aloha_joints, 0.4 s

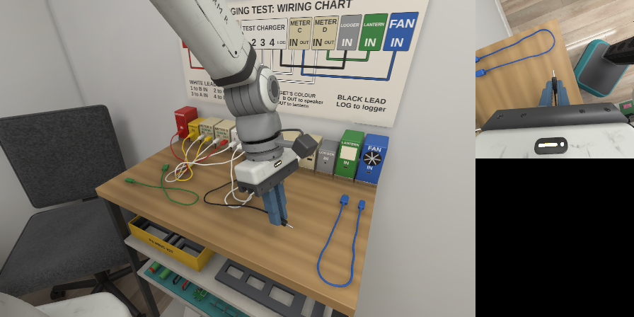R joints 61 17 126 -24 39 106, 210 -388 80, -22 -14 -97, -54 84 0, 9. Torso joints 426. Base. Camera -108 -260 398, 85 -16 -50, -21 -98 -5
[1.063, 0.300, 2.191, -0.425, 0.674, 1.844, 0.08, 0.426, 0.000, 0.000, 0.000]

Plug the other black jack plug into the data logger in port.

[1.058, 0.371, 2.075, -0.393, 0.572, 1.280, 0.00, 0.426, 0.000, 0.000, 0.000]
